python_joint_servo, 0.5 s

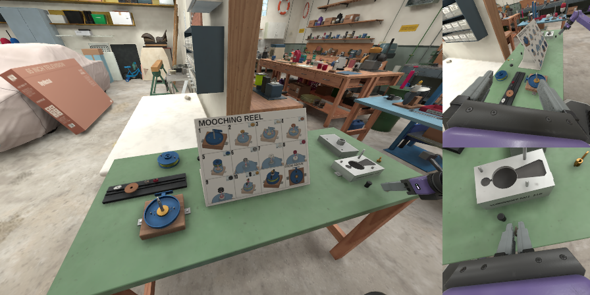R joints 139 120 76 82 51 102 -67, 338 -741 40, 59 -2 -81, -4 -100 0, 11. L joints 140 95 78 103 120 89 -89, 433 343 318, 43 -84 -32, -88 -31 -36, 94. Torso joints 612. Base. Camera 135 -22 494, 79 -20 -58, -25 -97 0
right.servo_j([2.422, 2.089, 1.319, 1.429, 0.896, 1.788, -1.169])
right.gripper.move(0.011)
left.servo_j([2.451, 1.650, 1.354, 1.794, 2.096, 1.554, -1.555])
left.gripper.move(0.094)
torso.move(0.612)
base.move(0.000, 0.000, 0.000)

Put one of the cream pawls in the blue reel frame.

right.servo_j([2.380, 2.164, 1.343, 1.791, 0.944, 1.910, -1.140])
right.gripper.move(0.007)
